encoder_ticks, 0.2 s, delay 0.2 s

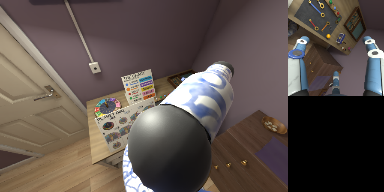R joints 66 -20 -8 127 12 43 2, 191 -345 405, 31 -43 -84, 3 -88 47, 142, tips 0 -82 147, 71 41 147, -71 41 147. Torso joints 588. Base. Camera 7 112 809, 56 -33 -76, -50 -87 0
2804,1823,1953,3489,2185,2537,2068,142,0,-82,147,71,41,147,-71,41,147,588,0,0,2048

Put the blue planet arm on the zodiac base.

2742,1872,1991,3480,2139,2478,2549,142,0,-82,147,71,41,147,-71,41,147,588,0,0,2048
